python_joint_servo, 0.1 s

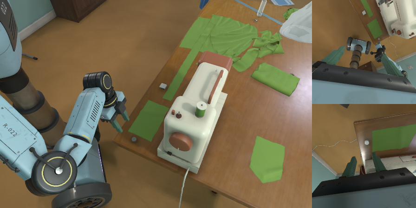R joints 31 46 -61 122 -148 99 -78, 348 -236 139, 20 -20 -96, 65 76 -3, 46. L joints 124 4 -96 72 -57 97 -111, 420 -35 560, 0 0 -100, 0 -100 0, 110. Torso joints 403. Camera 343 -701 834, 18 58 -79, 95 -32 -2
right.servo_j([0.533, 0.800, -1.068, 2.126, -2.580, 1.728, -1.357])
right.gripper.move(0.046)
left.servo_j([2.156, 0.065, -1.675, 1.265, -0.995, 1.688, -1.938])
left.gripper.move(0.110)
torso.move(0.403)

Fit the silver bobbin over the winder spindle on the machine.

right.servo_j([0.503, 0.725, -1.114, 1.972, -2.680, 1.635, -1.314])
